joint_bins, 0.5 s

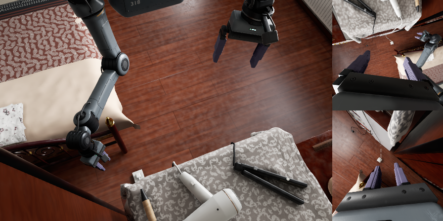R joints 14 -10 40 92 -9 -92 100, 482 -388 1070, 24 17 -96, 75 -65 7, 38. L joints 145 24 -119 96 -63 45 -37, 500 91 1589, 15 -22 -96, -41 -90 14, 94. Torso joints 734. Base. Camera 835 -226 2148, -41 14 -90, 35 94 -1

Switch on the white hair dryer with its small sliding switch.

121 128 92 160 249 108 62 0 112 124 125 116 146 116 109 255 128 128 128 128
